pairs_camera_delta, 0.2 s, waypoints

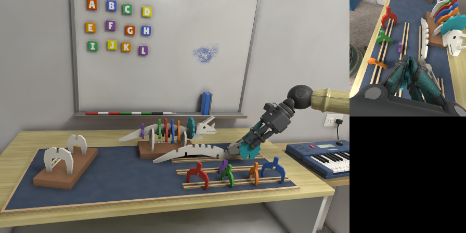R 279 90 921, -71 69 17, -10 -33 94, 8. Base. Camera 485, 8 -94 -33

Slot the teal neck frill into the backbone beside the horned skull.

position x=-7 y=-13 z=+2 rotation rx=-0.8 ry=+8.5 rz=+3.0 grip=-8 | base forward=+0 left=+0 turn_left=+0.0
